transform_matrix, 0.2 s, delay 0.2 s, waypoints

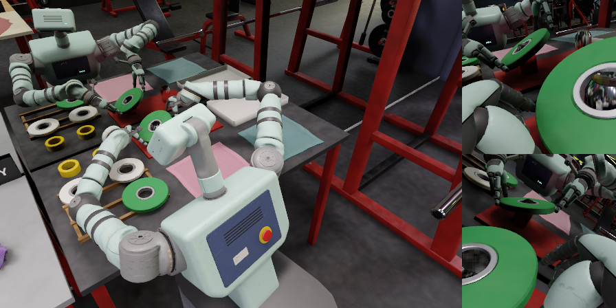R 684 -231 117, 22 20 -96, 96 -21 17, 56, tips 13 -8 104, 13 86 105, 5 37 62. L 723 -94 51, 1 -63 -78, -97 18 -16, 56, tips 13 7 104, 13 -86 105, 5 -36 62. Base. Camera -336 383 840, 57 -53 -63, -69 -72 -1
right matrix: 0.168 0.962 0.215 0.684 0.956 -0.212 0.203 -0.231 0.240 0.172 -0.955 0.117; gripper: 0.056; thumb: 0.013 -0.008 0.104; index: 0.013 0.086 0.105; middle: 0.005 0.037 0.062
left matrix: -0.234 -0.972 0.011 0.723 -0.755 0.175 -0.632 -0.094 0.612 -0.156 -0.775 0.051; gripper: 0.056; thumb: 0.013 0.007 0.104; index: 0.013 -0.086 0.105; middle: 0.005 -0.036 0.062
base: 0.000 0.000 0.000

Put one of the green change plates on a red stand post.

right matrix: 0.171 0.962 0.214 0.686 0.955 -0.215 0.203 -0.223 0.241 0.170 -0.956 0.113; thumb: 0.013 -0.007 0.104
left matrix: -0.230 -0.973 0.008 0.721 -0.758 0.174 -0.629 -0.101 0.610 -0.151 -0.778 0.055; gripper: 0.057; middle: 0.006 -0.036 0.063
